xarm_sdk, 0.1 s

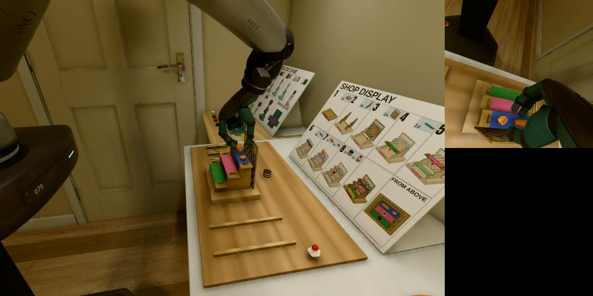R 530 134 153, 24 -1 -97, -89 40 -23, 23, tips 15 28 125, 24 66 125, 6 65 125, -10 41 66, -22 39 59. Base. Camera 388 -365 392, 17 88 -45, 98 -19 0
arm.set_servo_cartesian([530.0, 133.7, 152.6, -166.7, 4.9, -112.8])
arm.set_gripper_position(201)
arm.move_thumb(14.7, 27.7, 124.7)
arm.move_index(23.9, 65.7, 125.2)
arm.move_middle(6.0, 65.1, 125.1)
arm.move_ring(-9.7, 40.7, 65.6)
arm.move_little(-21.7, 39.2, 59.4)
base.move(0.0, 0.0, 0.0)

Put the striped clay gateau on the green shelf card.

arm.set_servo_cartesian([565.6, 149.0, 190.9, -167.7, 4.4, -115.4])
arm.move_thumb(14.6, 27.8, 124.7)
arm.move_index(23.8, 65.8, 125.1)
arm.move_middle(6.0, 65.2, 125.1)
arm.move_ring(-9.7, 40.8, 65.1)
arm.move_little(-21.5, 39.2, 59.5)
base.move(-0.1, 0.0, 0.0)
